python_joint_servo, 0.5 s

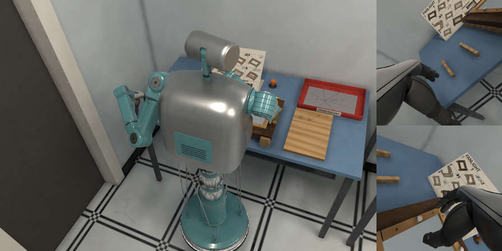R joints 44 3 -64 96 17 -80 38, 430 87 184, 0 0 -100, 85 52 0, 59, tips 15 10 124, 24 84 125, 6 84 125. L joints -33 9 71 130 66 -89 -38, 151 490 196, 0 0 -100, -100 0 0, 96, tips 15 12 123, 21 -106 124, 4 -106 125. Torso joints 426. Base. Camera -910 -423 1401, 60 35 -72, 41 -91 -9
right.servo_j([0.770, 0.055, -1.112, 1.678, 0.293, -1.404, 0.672])
right.gripper.move(0.059)
right.move_thumb(0.015, 0.010, 0.124)
right.move_index(0.024, 0.084, 0.125)
right.move_middle(0.006, 0.084, 0.125)
left.servo_j([-0.572, 0.152, 1.236, 2.270, 1.160, -1.553, -0.665])
left.gripper.move(0.096)
left.move_thumb(0.015, 0.012, 0.123)
left.move_index(0.021, -0.106, 0.124)
left.move_middle(0.004, -0.106, 0.125)
torso.move(0.426)
base.move(0.000, 0.000, 0.000)

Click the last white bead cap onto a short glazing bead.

right.servo_j([0.638, 0.248, -1.061, 2.158, 0.188, -1.743, 0.868])
right.gripper.move(0.060)
right.move_thumb(0.015, 0.009, 0.124)
right.move_index(0.024, 0.083, 0.125)
